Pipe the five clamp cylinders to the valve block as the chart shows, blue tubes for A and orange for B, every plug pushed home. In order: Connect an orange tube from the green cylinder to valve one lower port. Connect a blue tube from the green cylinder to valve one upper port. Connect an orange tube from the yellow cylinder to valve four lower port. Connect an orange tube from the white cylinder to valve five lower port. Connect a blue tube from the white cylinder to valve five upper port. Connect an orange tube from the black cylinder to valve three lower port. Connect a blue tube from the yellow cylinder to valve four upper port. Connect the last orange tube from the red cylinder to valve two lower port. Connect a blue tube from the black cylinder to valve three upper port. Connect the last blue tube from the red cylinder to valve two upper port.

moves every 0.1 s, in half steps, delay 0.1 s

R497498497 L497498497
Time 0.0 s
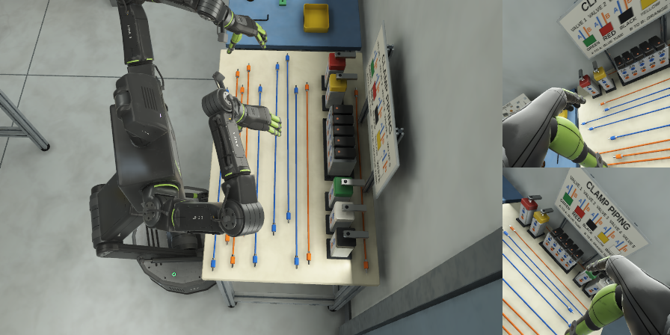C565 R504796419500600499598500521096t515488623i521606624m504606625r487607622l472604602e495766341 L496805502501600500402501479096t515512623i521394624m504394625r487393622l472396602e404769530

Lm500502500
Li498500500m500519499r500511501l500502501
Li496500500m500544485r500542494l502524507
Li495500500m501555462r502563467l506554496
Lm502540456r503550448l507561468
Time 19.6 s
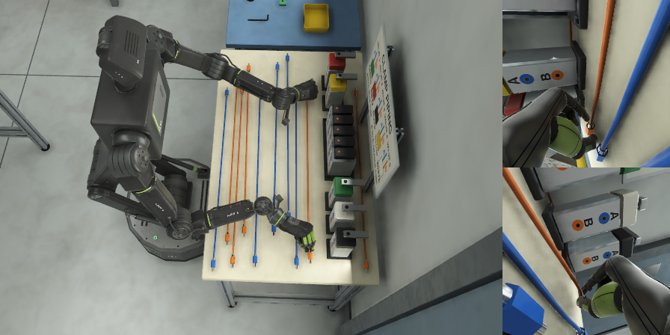C565 R550894354535563431586448497000t514536625i516555626m506544567r490541560l479541554e437873370 L557898525506562578400503505013t515473624i515434625m506456575r490460566l479461559e464862526

Rt501509498
hold
Lt501496500i500504500
L497498500500500497500t500496500
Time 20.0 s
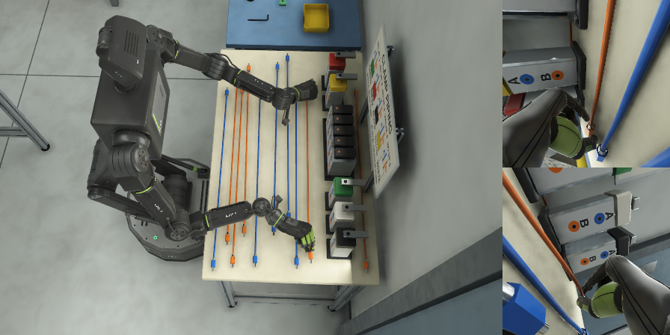C565 R550894354538563432584446496000t514537625i516556626m506544566r490541560l479541554e436873369 L557898525506562578400503505014t515474624i515434625m506456575r490460566l479461559e464862526

L497498500500500494500t500496500i500504500
Lt500496500i500504500
Li500504500
L498498501t501496500i500504500
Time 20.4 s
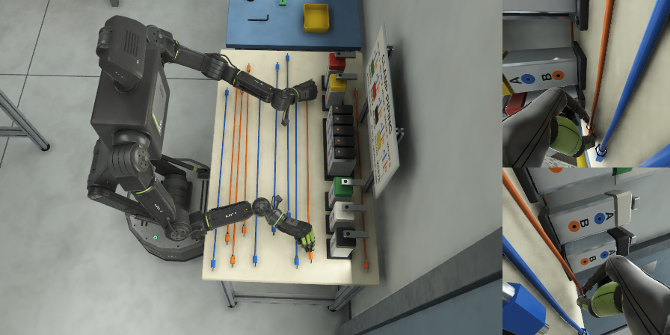C565 R550894354538563432584446496000t514537625i516556626m506544566r490541560l479541554e436873369 L557898524507562578400505505007t514470624i516438625m506457574r490460566l479461559e463863526

Ri501491497l500500499 Lt501496500i501504500
R497500500t501504498i501495498m500500502r500500501l501500501 Lt501500500
R497502500t501496499i500504499m500500505r500499503l501498503 Lt501496499i501504499m500500499
R498502501498500501500t501490499i499510499r500498504l500499503 Lt501491497i501509497m500500497r500500497l500500498
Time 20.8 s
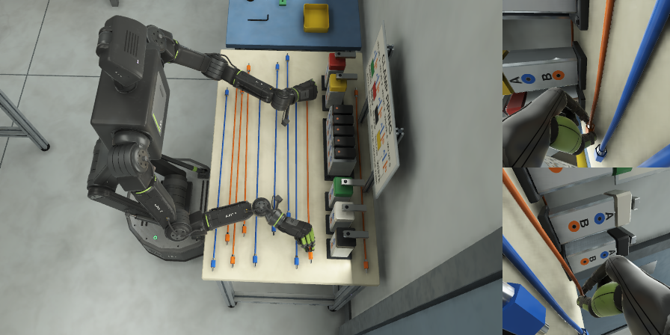C565 R550894354538563432584446496000t514537625i516556626m506544567r490541560l479541554e436873369 L557898524507562578400505505004t514468625i516441626m506457574r490460566l479461559e463863526

R498500501498502507500t501490500i499511500m500501504r500498503 Lt501493498i500506498
R501500502494504518500i499508500m500500502r500500502l500500502 Lm500500497r500500497l501500497
R503502500492504531500t500497500m500500502r500500502l500499502 Lm500500497r500500497
R505502496490504535500l500500502 Lm500500497r500500497l500500498
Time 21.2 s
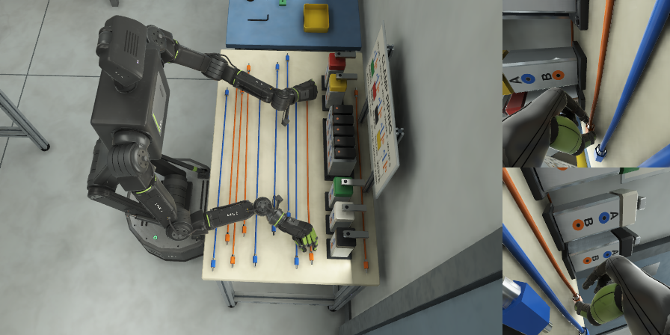C565 R550895354533564430587451496013t515527624i515566625m506544572r491539564l479540557e438873370 L557898525507562578400505505003t514467624i516442625m506456571r490460563l479461557e463863526

R503502492490504535500m500499501r500501501l500500502 Lm500500497l500500498
R502504487490504535500
R502506487490502535500 Lm500500497r500499499l500499499
R501506489492502531500
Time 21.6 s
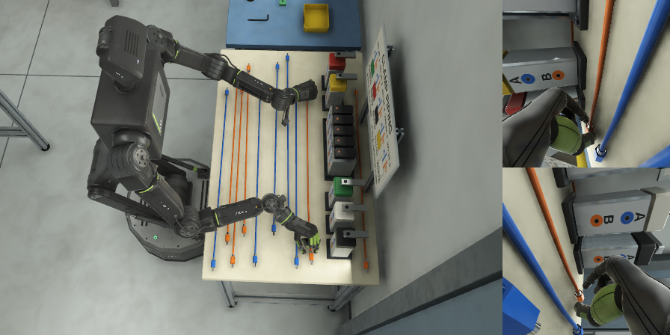C565 R551896352513565425597476496014t515526624i515567625m506543574r491540565l479539560e446869371 L557898525507562578400505505003t514467624i516442625m506456568r490460560l479461555e463863526

R501506492494502526500t500505500i500496500
R500506494494500518500 Lr500499499l500499499
R499504496497500508500i500496500
Rt500504500i500495500
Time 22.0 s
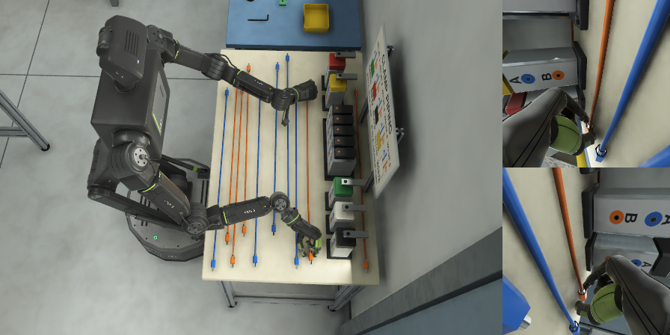C565 R551898350500562421600495496009t515530624i515564625m506543574r491540566l479539560e452866373 L557898525507562578400505505003t514467624i516442625m506456566r490459560l478460554e463863526

Rt501504500
Rt501504500i501495500
Rt501504500i501495500
Rt501502499i500497499
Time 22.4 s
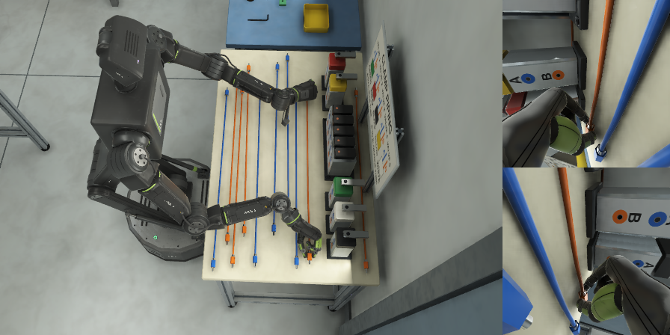C565 R551898350499561421600496496004t514533624i516560626m506543574r491540566l479539560e452866373 L557898525507562578400505505003t514467624i516442625m506456566r490459559l478459553e463863526

Rt502507497i501493497m500500499r499500499l500500498
Rt502511496i502490496m500500497r499500497l501500497
Rt502507498i501494498
R498496501m500500497r500500497l501500497 L497496500t502492498i501507497
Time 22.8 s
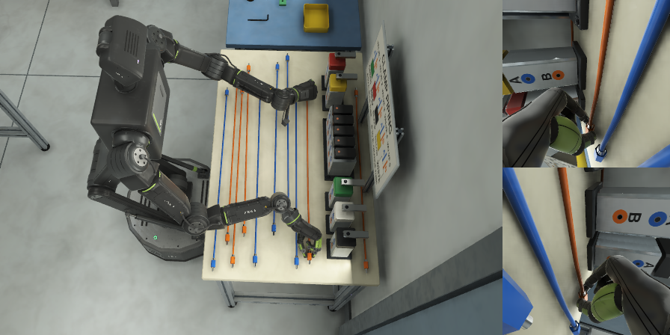C565 R551898350499561421600496496002t514534624i516558625m506543573r490540564l479539558e452866373 L557898525507562578400505505003t514467624i516442625m506456566r490459559l478459553e463863526

R498488501500500503500t502511497i502490497m500500497r500500497 L497488500500500503500t502489497i502511496m500500499r499499499
R498474501501500504500m500500497l500500498 L500476500500498506500t502488497m500499498r500499498l500500498
R498448501501500504500i501490497m500500497r500501497l500500498 L502450499501498507500r500499498
R497426500m500500497l500501498 L500428497501500507500m500499498r500499498l500499498
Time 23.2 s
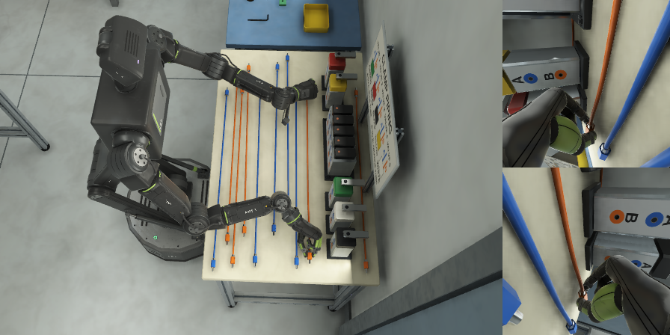C565 R551895350498562421600499496002t515534624i517559625m507543568r490540560l479539555e453865372 L557895525505562578400502504003t515467624i516443625m506455565r490458558l478459552e465861526

R494418502498494501500m500500497r500501497l501501498 L496420498500506503500e514480522
R491422505498486501500t501512497i502488496m500500497l500501498 L493424498500514500500
R489438509498478501500t501510497i502490496r500501498l500501498 L489440496501524502500t501487496i502512496
R488450510500470500500t501512497i502489496m500501498 L488452495501532502500t501489496i502511496m500500499
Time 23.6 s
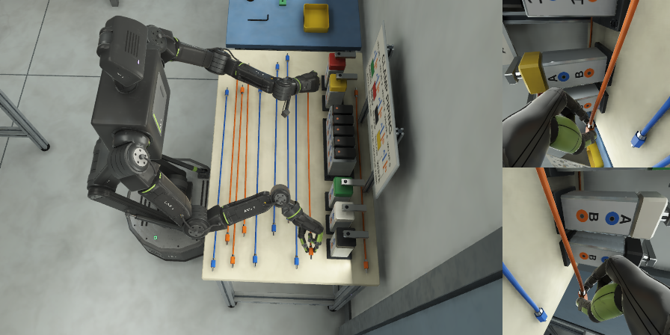C565 R550879351503561421600500504002t515534624i516558625m507544565r490541557l479541552e452864367 L557879524510562578401500512003t515466624i516442625m506455563r490457556l478458551e465858533

R486458512500466500500t501510497i502490497r500501499l500501499 L486460493500536500500t501486495i502514495
R486460512500464500500t501513496i502487496r500501499 L485462492500536500500t501484495i502516494
R490464516500464500500t501515494i502485494e475484453 L487464488500536500500t501482494i503518493
R491466521500464500500t502518493i503482492 L490466482500536500500t502479492i504521491
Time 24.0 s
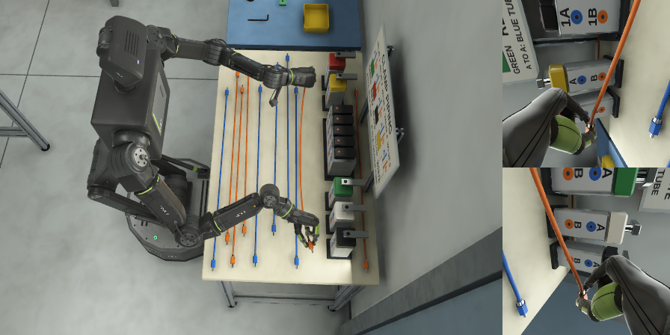C565 R548871353521561424597500526002t515535624i516558625m507545563r490542556l478542551e447863360 L555871522528561574406500535002t515466624i516443625m506455562r490457556l478458551e462857541

R494464526499462498500t502520492i503480491 L492466478500536500500t502482494i503518493
R493466529499462498500t503522491i504478490 L492466475500536500500t502479492i503520491
R493466532500464500500t503524491 L494466474500536500500t502482494i504518493
R495468534500464500500 L492468472500536500500t501489497i502511496r500499499
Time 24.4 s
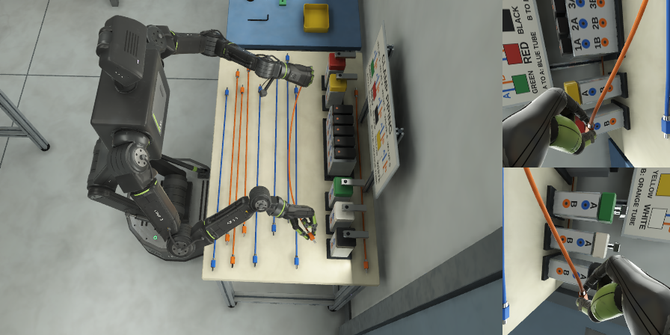C565 R548863360544560433584500555001t515535624i516558625m507545563r490542556l478542551e442858349 L554863516549560563421500562002t515466624i516443625m506455562r490457556l478458551e458853550

R497474537500464500500i504477490 L493474467500536500500t501487496i500513495
R498480541502464499500 L494480463500538500500t502484495i499516494
R498484544502464499500t502520492i503480491m500501499r499501500 L495486460500538500500t502489496i501511496
R498488547500462500500t502521492i502478490 L493490458499536498500t502486495i502513495
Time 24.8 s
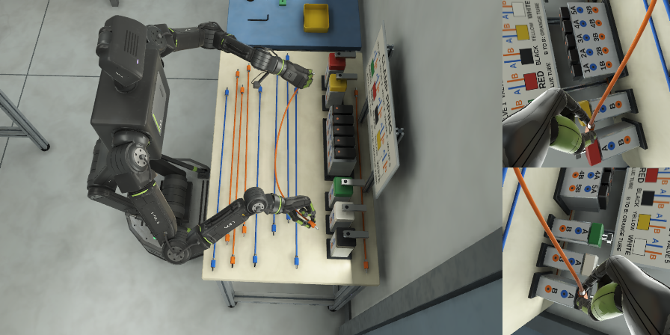C565 R548859368559560445568500573001t515536624i518558625m507545563r490542556l478542551e441854345 L554859509563560549439499579002t515466624i516443625m506455562r490456556l478458551e458850554

R496492548500462500500t503523491i503477489 L494492456497536500500t502484495i503516494
R498494549502464499500 L495494454498536501500t502481493i503518492
R499498554500464500500 L495498451500536500500t502479492i504520491
R500504558500464500500 L494506447500538500500t502476491i504522490
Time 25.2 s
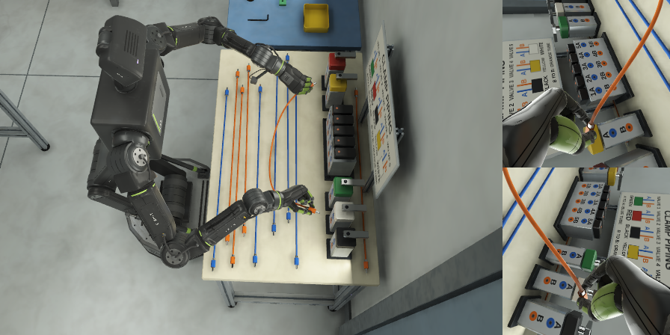C565 R548857379572559464545500589001t514535624i518558625m507546562r489543556l478542551e441850341 L554857498574560530462500593002t515466624i516443625m506455562r490456556l478458551e458846557

R501508560500464500500 L494508444499538498500t503475490i505523489
R501510560502464499500t504520492i501480491e518500511 L496510446499536498500i504523489
R503518556500466497500t505522491i502478490 L498516449499532498500t503479492i503520491
R506528547499472498500t505520492i502480491 L505528456500528500500t503482494i503517493
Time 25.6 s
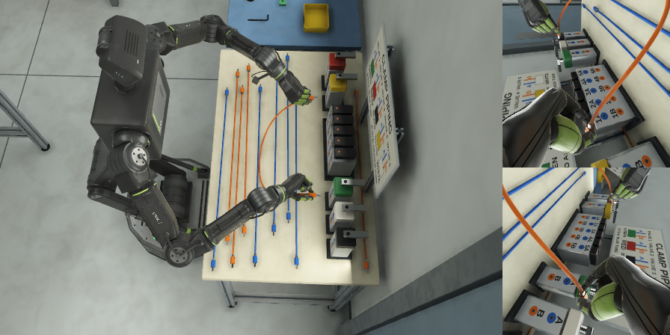C565 R549859393579559484520500598001t514535624i518558625m507546562r489543556l478542551e445848342 L553859485580559509489500599002t515466624i516443625m506455562r490456556l478458551e461843557

R515544530500482500500t503513496i502488496r500500499 L514546470500518500500t502484494i502515494
R523562515t502510497i501491497 L522560486500510500500t502489497i501510497
R527570503500496500500 L525570495
R525568502 L526566499i502511496
